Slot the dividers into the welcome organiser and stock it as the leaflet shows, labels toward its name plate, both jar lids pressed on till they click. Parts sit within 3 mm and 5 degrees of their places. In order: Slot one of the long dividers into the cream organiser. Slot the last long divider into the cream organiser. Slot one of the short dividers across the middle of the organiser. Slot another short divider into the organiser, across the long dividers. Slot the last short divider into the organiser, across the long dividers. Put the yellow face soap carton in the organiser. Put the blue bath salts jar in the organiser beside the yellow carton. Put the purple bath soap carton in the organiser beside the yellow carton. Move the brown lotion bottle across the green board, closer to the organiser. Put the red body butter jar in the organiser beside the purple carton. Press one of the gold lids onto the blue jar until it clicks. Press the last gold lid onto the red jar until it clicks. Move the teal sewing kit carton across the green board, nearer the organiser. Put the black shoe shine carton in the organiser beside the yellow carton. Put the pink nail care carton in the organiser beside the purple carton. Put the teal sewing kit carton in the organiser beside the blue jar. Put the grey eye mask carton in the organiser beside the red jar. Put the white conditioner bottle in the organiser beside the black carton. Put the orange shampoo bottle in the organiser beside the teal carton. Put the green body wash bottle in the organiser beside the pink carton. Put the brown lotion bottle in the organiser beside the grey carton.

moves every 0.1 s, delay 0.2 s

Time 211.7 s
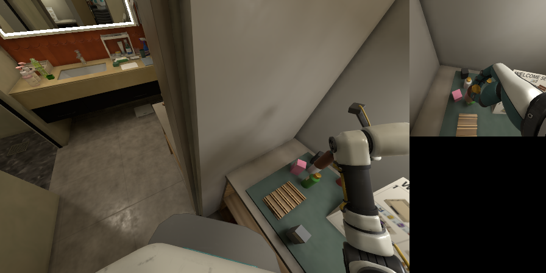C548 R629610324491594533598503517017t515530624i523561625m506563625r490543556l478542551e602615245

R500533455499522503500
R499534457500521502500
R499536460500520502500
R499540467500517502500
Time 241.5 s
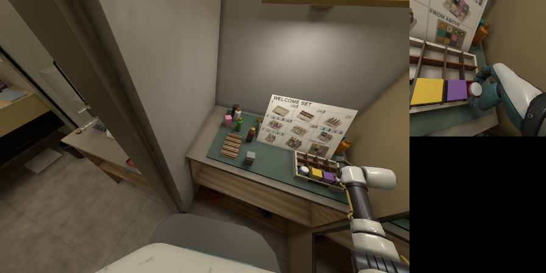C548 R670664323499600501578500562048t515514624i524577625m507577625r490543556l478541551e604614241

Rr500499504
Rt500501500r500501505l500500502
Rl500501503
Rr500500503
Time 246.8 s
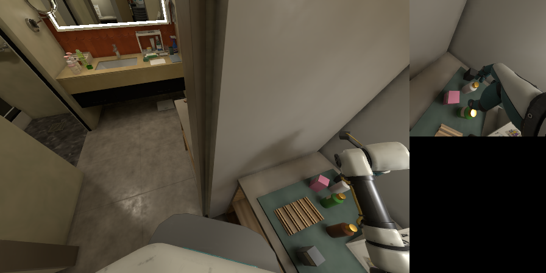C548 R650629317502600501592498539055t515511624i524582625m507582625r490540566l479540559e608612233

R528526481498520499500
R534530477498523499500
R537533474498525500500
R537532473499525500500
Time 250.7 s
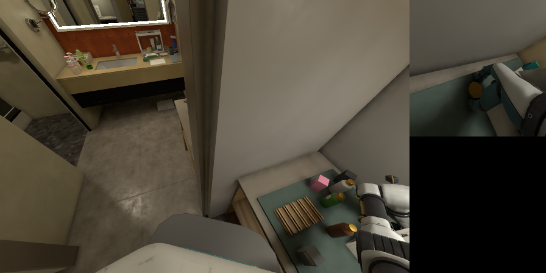C548 R696675280500600500584500445057t515511624i523583625m507583625r490540566l479540559e608608250

hold
Rt500505500i500495500m500495500
Rt500504500i500495500m500495500
Rt500504500i500495500m500495500
Rt500504500i500495500m500495500
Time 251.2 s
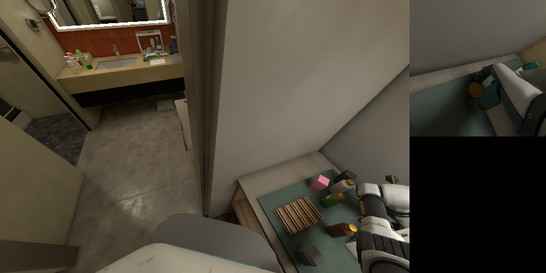C548 R696675280500600500584500445048t515515624i523578625m507578625r490540566l479540559e608608250

Rt500504500i500495500m500495500
Rt500499500i500495500m499500500
Rt500503500i500499500m500499500
Rt500508499i500498499m500498499r500500498l500500499
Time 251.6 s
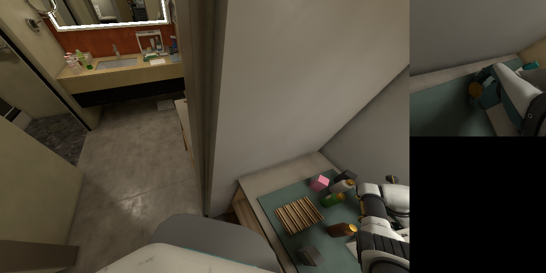C548 R696675280500600500584500445039t515518625i523572626m507572625r490540566l479540559e608608250

Rt500510498m500497499r500500497l500500497
Rt501508499
Rt501508499i500495499m500495499r500500497l500500498
Rr500500497l500500498
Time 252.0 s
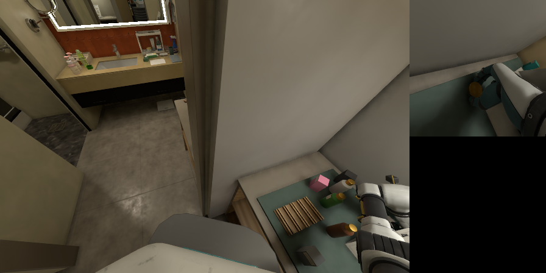C548 R696675280500600500584500445038t515520624i524572625m506573625r490540564l479540557e608608250

Rl501501498
Rr500500497l501501498
R498493499t500509499l500501498
R498486499r500501497l500500498
R494477502500498500500l500500498
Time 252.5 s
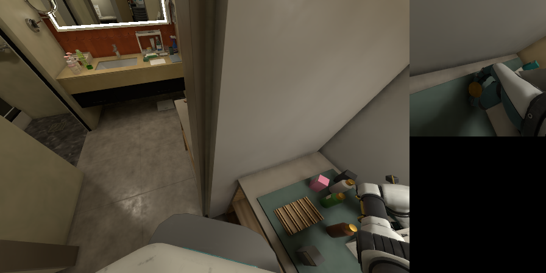C548 R696675280500600500584500445037t515519624i524572625m506572625r491540560l479541554e608608250

R486472508500494500500
R477468516499489500500r499501499l500501499
R468465523499484500500
R462464527499481500500
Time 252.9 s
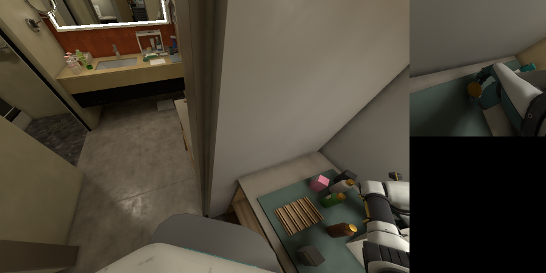C548 R694668282500600500585500448037t515520625i524572625m506572625r491541557l479541552e609609243

R459464529499480501500m500495499r500501499
R458466529499480501500
R457467528499479501500
R455471526499478501500
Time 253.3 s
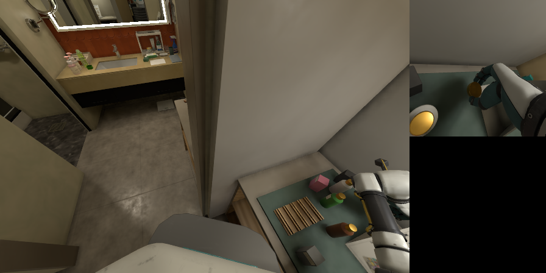C548 R681655291501600498595499469037t515520625i524572625m506572625r490542557l478542551e610610232

R453473525500477500500
R450475524500477500500t501509498r500501499
R449476522500476501500
R448478520501476501500
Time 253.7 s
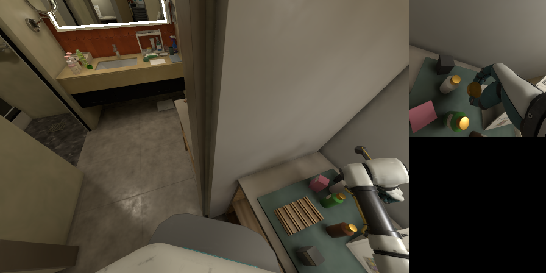C548 R661643303502600498600498502037t515520625i524572625m506572625r490542556l478542551e608612228

R449481518501476501500
R454484516501479501500
R464487512500484501500
R476491508500489501500
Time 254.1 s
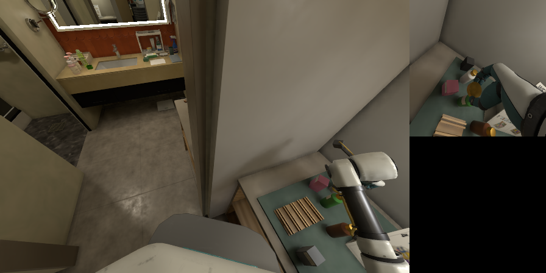C548 R641635310502600499594498534037t516520624i524572625m506572625r490543556l478542551e604617228

R488496504
hold
hold
hold
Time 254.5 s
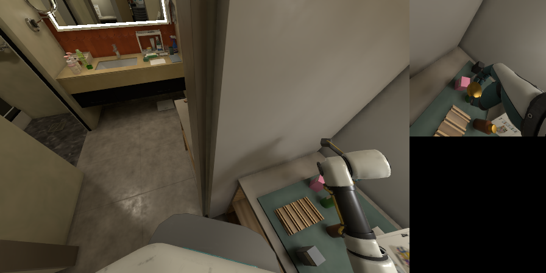C548 R633632313502600499589499546037t516520624i524572625m506572625r490543556l478542551e602619229

hold
hold
R498499501
R498499502
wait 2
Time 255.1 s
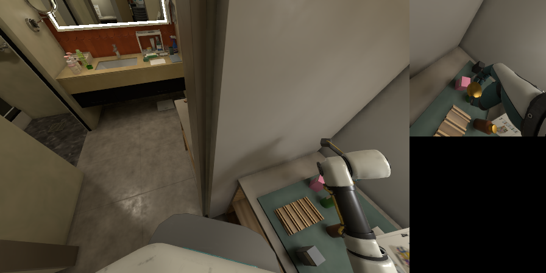C548 R633632313501600499589499546037t516520624i524572625m506572625r490543556l478542551e601619229

hold
B500500498
B500500492
B500500482
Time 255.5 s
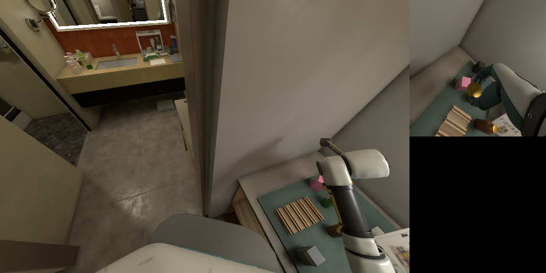C548 R633633313501600499589499546037t516520624i524572625m506572625r490543556l478542551e601619230

B500500472
B500500463
B500500455
B500500447
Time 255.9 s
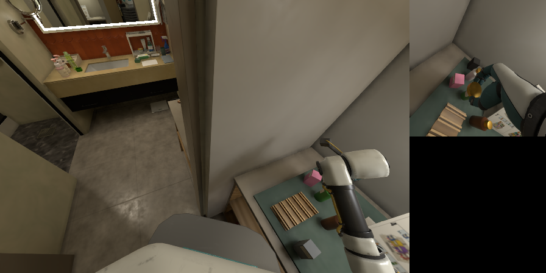C548 R633633313501600499589499546037t516520624i524572625m506572625r490543556l478542551e601619230

B500500439
B500499433
B500499428
B500500424
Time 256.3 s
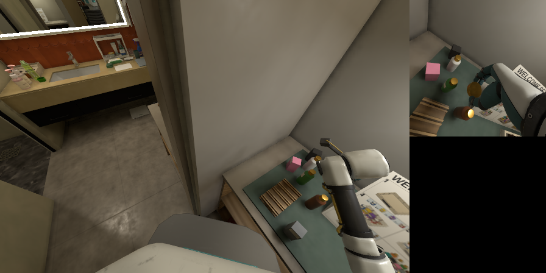C548 R633633313501600499589499546037t516520624i524572625m506572625r490543556l478542551e601619232

B500500420
B500500417
B500500418
B500500419
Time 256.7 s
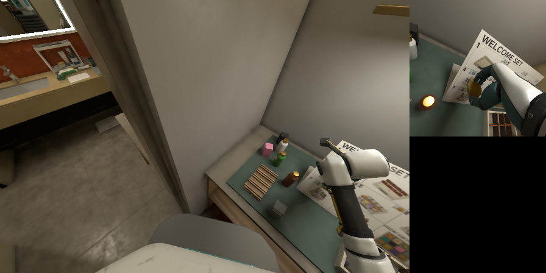C548 R633633313501600499589499546037t516520624i524572625m506572625r490543556l478542551e601619233

Rt502509499i498495500m500495498 B500499420
B500499421
B500500425
B500500430
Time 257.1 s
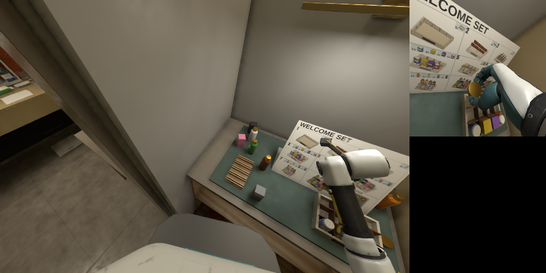C548 R633632313501600499589499546037t517519624i523572626m506571625r490543556l478542551e601619233

B501500436
Rt499510499m500496499 B501500443
B500500449
B500500459
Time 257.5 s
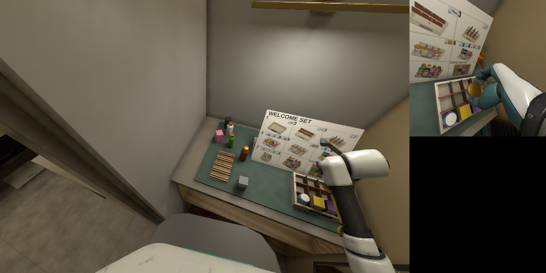C548 R633632313501600499589499546037t517519625i523571626m506571625r490543556l478542551e601619230

B500500467
B500500476
R499499501 B500500486
hold
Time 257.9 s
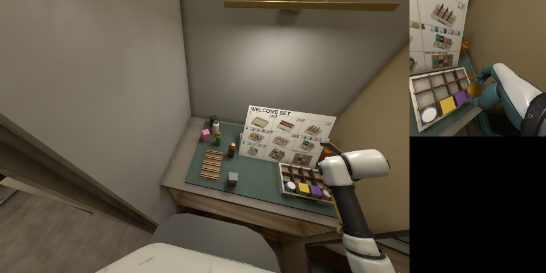C548 R633633313501600499589499546037t516519625i523571626m506571625r490543556l478542551e601619231

hold
hold
hold
hold
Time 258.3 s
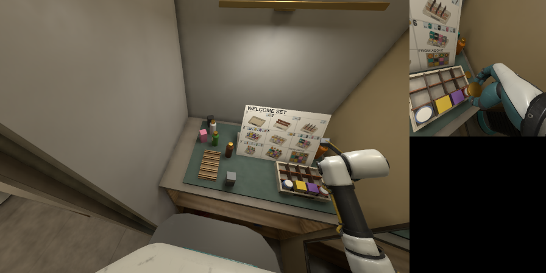C548 R633633313501600499589499546037t516519625i523571626m506571625r490543556l478542551e601619230

R490504503500495500500
R480511507499489500500t499510498i500496499
R470519510499483500500
R464523511499480500500
R459526509500479501500
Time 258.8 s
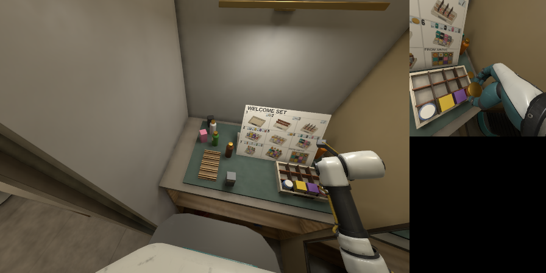C548 R628636315501600499584500554037t516519625i523572626m506571625r490543556l478542551e594623230

R458526507501480501500
R460527504501482501500
R464527502501485501500
R476525500501490501500
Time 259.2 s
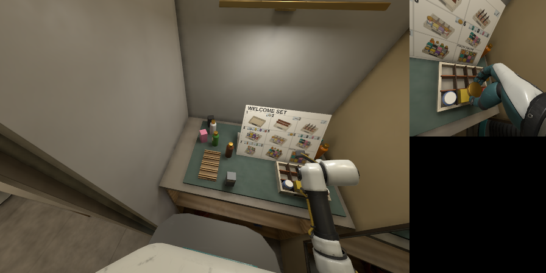C548 R615645318501600499568501573037t515520624i523572626m506572625r490543556l478542551e584630229

R488521499
R497512500500499500500
R499505500
hold
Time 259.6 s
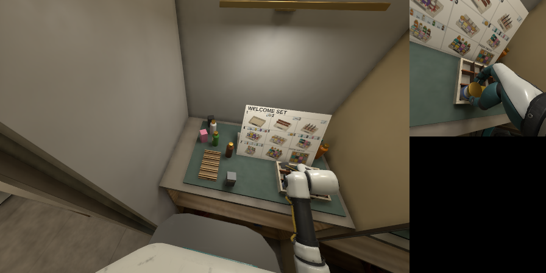C548 R605655318500600500557500582037t515520624i523572626m507572625r490543556l478542551e573634225

hold
R499498500
R500498500
R502500501500499500500
R502501501
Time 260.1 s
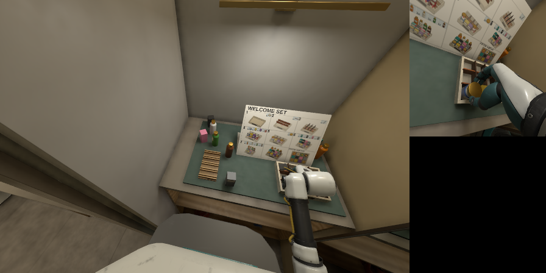C548 R605657318500600499557500582037t515520624i523572626m507572625r490543556l478542551e572634225

R501502501
R499503500
R499505500
R499505500
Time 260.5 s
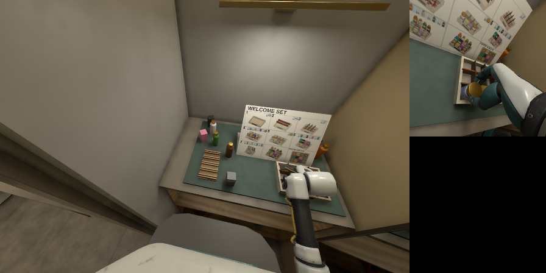C548 R606658318500600499556501583037t515520624i523572626m506572625r490543556l478542551e573634225

R499505500
R499504501
R499505501
R499498500
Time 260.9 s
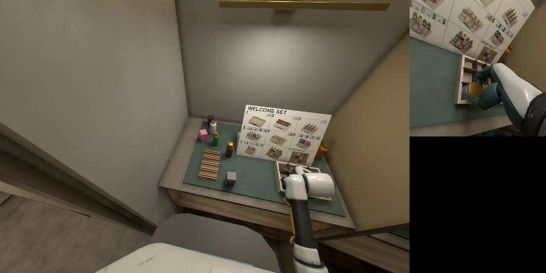C548 R606660318500600499556501583037t515520624i523572626m507572625r490543556l478542551e572634224

hold
R499495500
Rt502509499i500495499
hold
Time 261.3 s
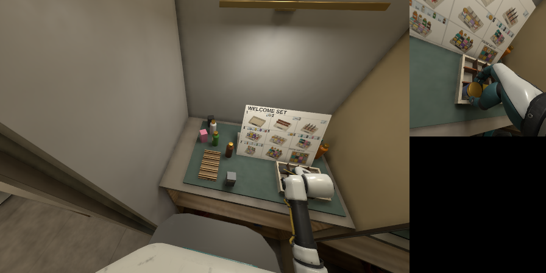C548 R606660318500600499556501583037t515520624i523572626m507572625r490543556l478542551e573634224

hold
R499493501
R499489500
R499486500
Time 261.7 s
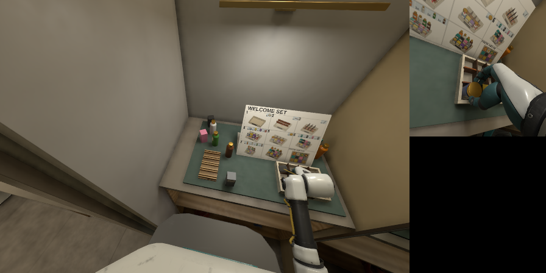C548 R606660318500600499556501583037t516519625i524571626m507572625r490543556l478542551e572634224

R499487500
R499491501
hold
hold
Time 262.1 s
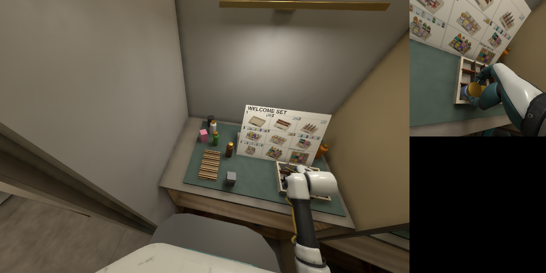C548 R606656318500600500556500583037t516519625i524571626m507571625r490543556l478542551e574634225

hold
R498500500t499510498
R498501500
R498502500
R499503500
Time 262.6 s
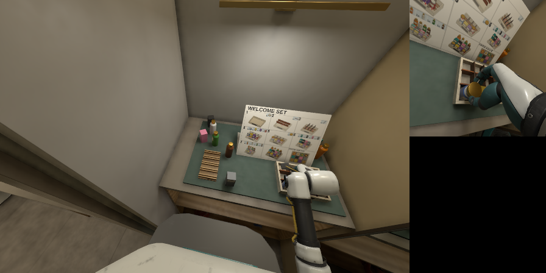C548 R606656318500600500556500583037t515519624i524571626m507572625r490543556l478542551e574634225

R499504500
R499504500
R499504500
R499505500501500499500t501509499
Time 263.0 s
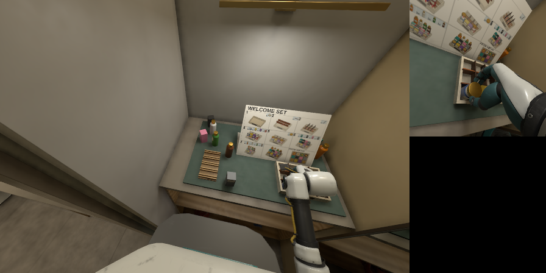C548 R606657318500600499556501583037t515519624i524571625m507572625r490543556l478542551e573634225

R499505500
R499505500
R499505501
R499504501
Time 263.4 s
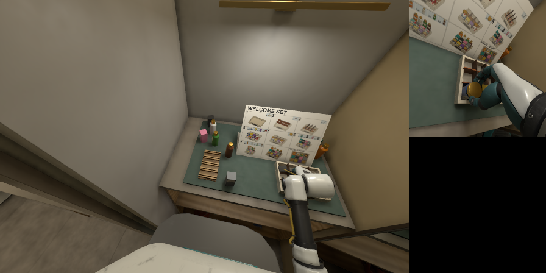C548 R606660318501600500556499583037t515519625i524571625m507572625r490543556l478542551e572634224

R499502500
R499500500
hold
hold
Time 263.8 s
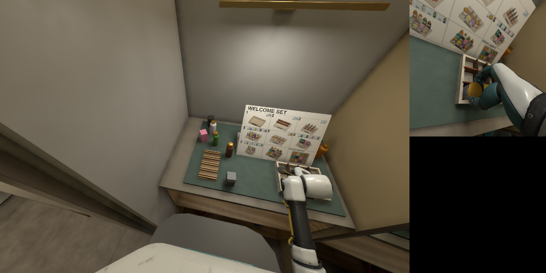C548 R606661318501600500556499583037t515519625i524571625m507572625r490543556l478542551e572634223

R499500500t502512498i499495499
R499501500t502519496i498491498m500492498r500500501
R499503500t502521495i498490498m499491498
R499505500t502522495i499489498m499490498
R499507500m500490497r499500499
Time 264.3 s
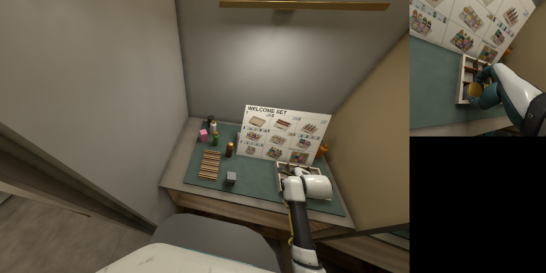C548 R606662318501600501556499583036t516520624i523571625m507571625r490543556l478542551e572634223

R499508500
R499509500
R499508500
hold
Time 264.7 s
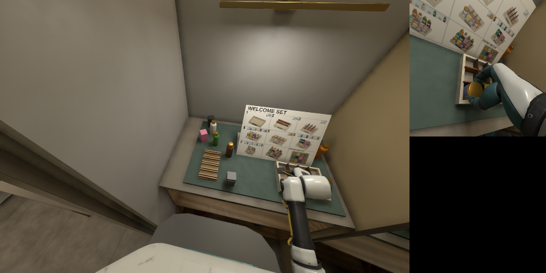C548 R606662319501600501556498583035t516520624i524570625m506570625r490543556l478542551e572634224

hold
R498504500
R498502500
R498500500
R498498500
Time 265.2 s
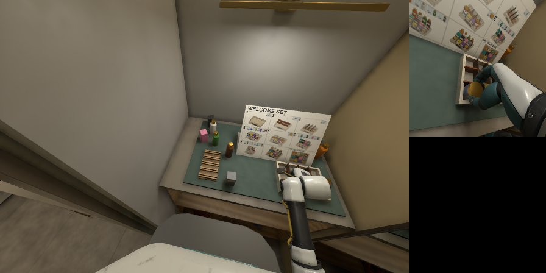C548 R606663319501600501556498583035t517520624i524570625m506570625r489543556l478542551e571634223

hold
R499499500499500500500
R499499500t500522495m500491498
hold
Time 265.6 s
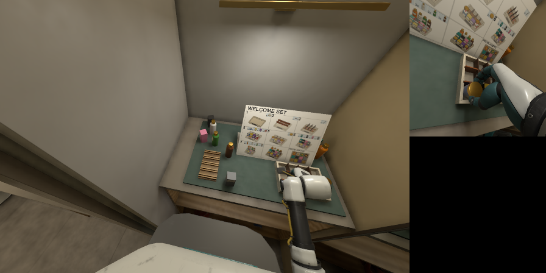C548 R606662318501600501556499583036t516520624i524570626m506571625r489543556l478542551e571634223

hold
hold
hold
Rt501511498i499495499m500495499
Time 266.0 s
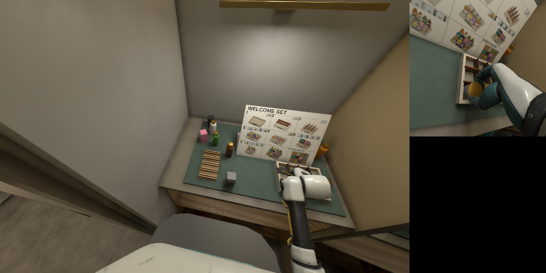C548 R606662318501600500556500583036t515520624i524571626m506571625r489543556l478542551e571634223

Rt501500500i500499500m500499500
Rt500498500i500502500m500502500
Rt500496500i500504500m500504500
Rt500491500i500512500m500511500r500499502l500499502
Rt500491500m500510500r501497503l500498504
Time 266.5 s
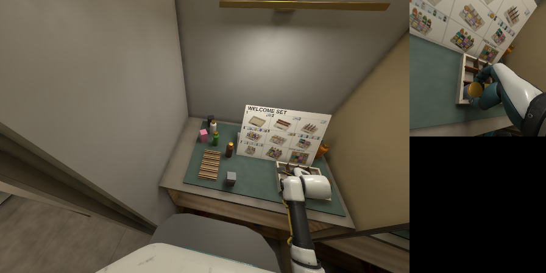C548 R606662318501600500556500583040t516518625i524572626m506573626r489543556l478542551e571634223

Rt500495500r500498506l500499503
Rt500499500i500501500m500502500r500499504l501498503
Rt500501500l501498503
Rr500500502l501499503
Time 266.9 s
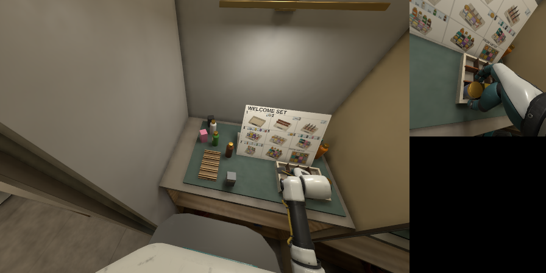C548 R606663318501600500556500583058t515510625i524583626m506583626r490540560l478540555e571634223

Rr500500502
Rr500500502
Rr500500502l500500501
Rr500500502l500500501
R499494500
R499487500r500500501
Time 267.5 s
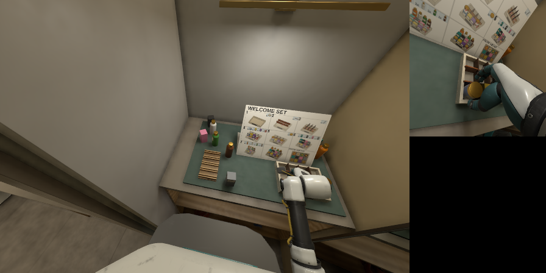C548 R606663318501600500556500583058t515510625i524583626m506583626r490540565l478538559e571634223

R506480502500500499500
R518478503498499498500
R532480505496497496500
R543485507495496495500
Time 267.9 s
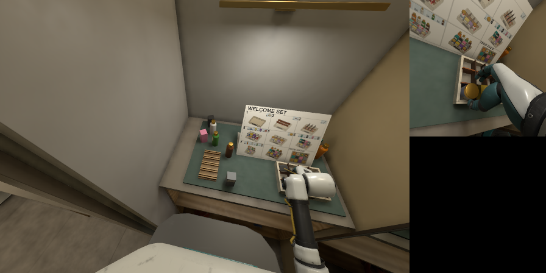C548 R608658319501600500556499583057t515510625i524583626m506583626r490540566l478539559e573634224

R549491510496497495500
R550495512497498496500
R550499514498498496500
R549502515499498496500
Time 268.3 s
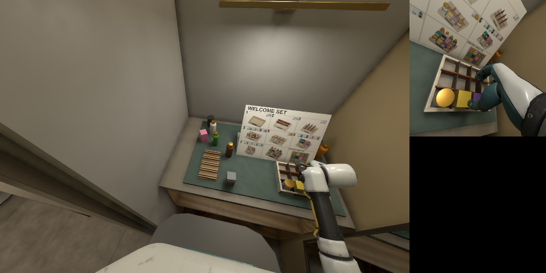C548 R627653322508599493552501585057t515510625i524583626m506583626r490540566l478539559e592625229

R549507513499499497500
R548514509500499497500
R546521505500498498500
R542526500
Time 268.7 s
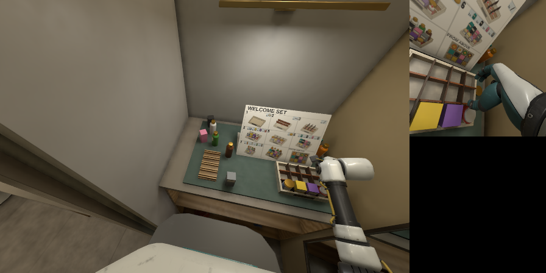C548 R647656327512599492550501586057t515510625i524583626m506583626r490540566l478539559e599620237

R535525498501499499500
R524521497501499499500
R514513497
R505506498
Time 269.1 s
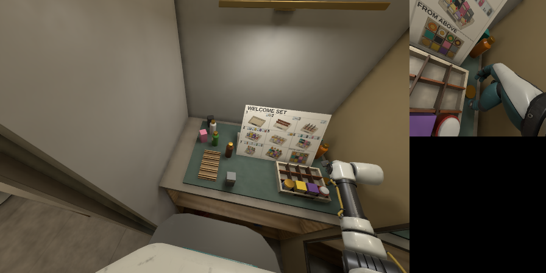C548 R661665327512599492549501587057t515510625i524583626m506583626r490540566l478539559e601617241

hold
hold
hold
hold
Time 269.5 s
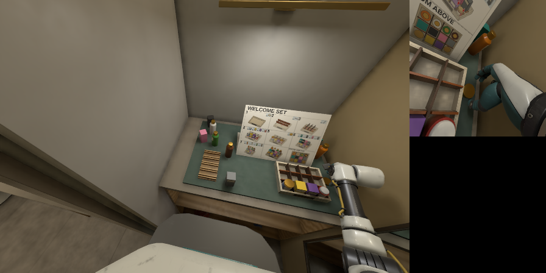C548 R664668327513599493548500588057t515510625i524583626m506583626r490540566l478539559e601617243

hold
R499498499
hold
hold
R499498499
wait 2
R499506500
R499514500
R498518500
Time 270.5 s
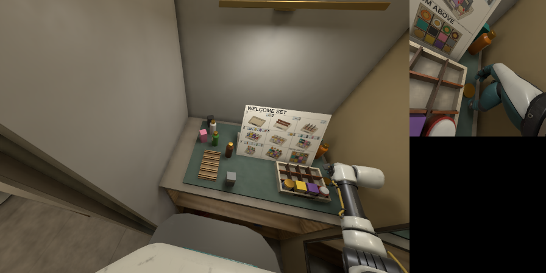C548 R664668327513599493548500588057t515510625i524583626m506583626r490540566l478539559e601617242

R499515500
R499508500
hold
hold
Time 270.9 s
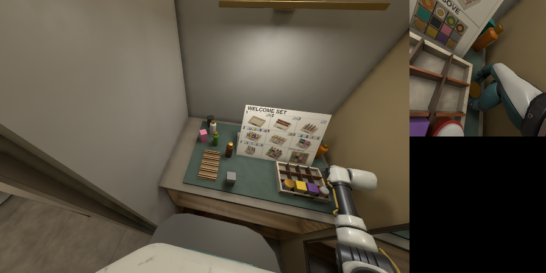C548 R664675327513599493548500588057t515510625i524582626m506583626r490540566l478539559e599618245

hold
Rt500505500i500496500m500495500
R498499499500499500500
Rm500495500
R499499499t500504500i500495500m500494500
Rt500504500i500494500m500494500
